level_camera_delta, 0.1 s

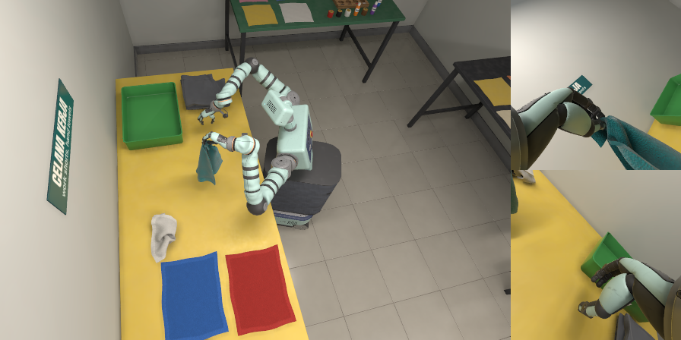R -150 1371 1077, 0 100 0, -99 0 -16, 40, tips 13 13 104, 18 66 106, 3 66 105. L -115 1099 755, -63 77 15, 74 64 -19, 0, tips 12 -34 104, 18 -46 105, 3 -44 107. Base. Camera 1532, 8 87 49, 100 -9 0

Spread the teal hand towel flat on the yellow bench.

R500500500500500500501t500500500i500500500m500500500 L500500500t507461472i498526484m502518488 B500500500
